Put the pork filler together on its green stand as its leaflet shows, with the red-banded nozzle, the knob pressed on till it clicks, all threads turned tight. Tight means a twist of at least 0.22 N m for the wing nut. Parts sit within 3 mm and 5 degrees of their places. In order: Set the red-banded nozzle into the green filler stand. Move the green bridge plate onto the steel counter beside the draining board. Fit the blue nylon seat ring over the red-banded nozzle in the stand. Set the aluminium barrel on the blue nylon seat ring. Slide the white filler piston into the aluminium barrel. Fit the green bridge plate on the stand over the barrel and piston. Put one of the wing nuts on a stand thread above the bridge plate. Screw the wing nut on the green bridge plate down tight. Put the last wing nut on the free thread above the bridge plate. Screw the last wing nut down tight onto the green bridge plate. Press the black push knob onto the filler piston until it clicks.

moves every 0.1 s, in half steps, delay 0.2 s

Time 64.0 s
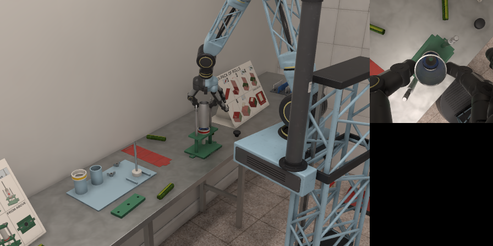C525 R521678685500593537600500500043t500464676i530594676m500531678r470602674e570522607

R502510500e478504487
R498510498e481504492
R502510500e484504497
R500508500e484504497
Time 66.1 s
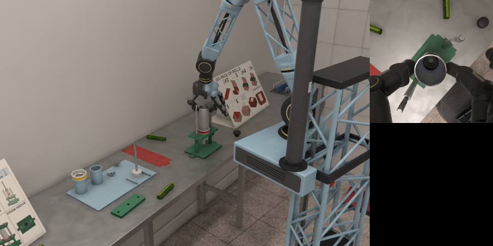C525 R521684685500593537600500500046t500463676i530594676m500533678r470603674e561525606

Rt500497500i500506498m500504500r500503499
Rt500493500i500513494m500508500r500510494
Rt500491500i500520489m500509500r500516489
Rt500494500i500518488r500511492
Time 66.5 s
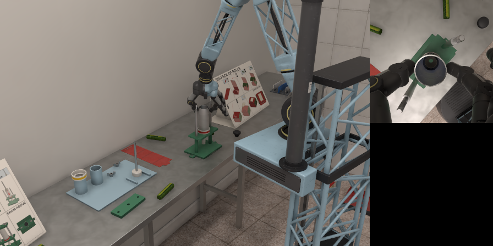C525 R521684685500593537600500500051t500461676i530598675m500535678r470604673e560525604

Rt500498500i500516489m500503500r500506495
R500488500i500511492r500506495
R500464498i500507495r500509493e522486480
R495438493500498500500e543478466
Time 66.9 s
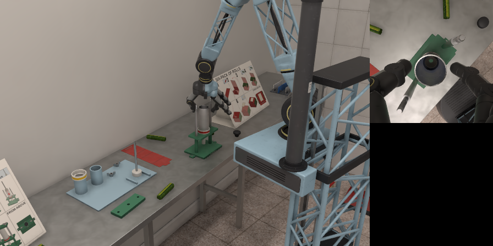C525 R521684685500593537600500500064t500455676i530620661m500542678r470616665e560525604

R483418482500496500500e564474464
R463418468500488500500i500501499
R443432446500478502500i500502498r500502498
R423454426498466502500
